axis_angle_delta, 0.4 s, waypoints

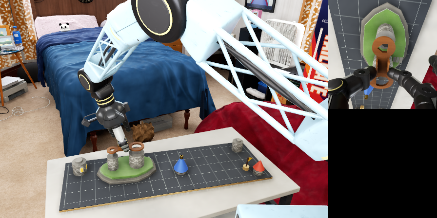R 608 524 143, 7 -27 -96, 96 29 -1, 18, tips 0 -23 175, 30 94 176, 0 19 177, -30 95 176. Camera -224 386 706, 89 -1 -45, 0 -100 2

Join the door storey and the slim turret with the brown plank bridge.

position: 0.2 0.1 -0.3; rotation: 0.96 -0.19 0.20 0.5; gripper: 0.4; thumb: 0.0 1.1 -0.4; index: 0.0 0.0 0.0; middle: 0.0 -1.8 -0.7; ring: 0.0 0.0 0.0
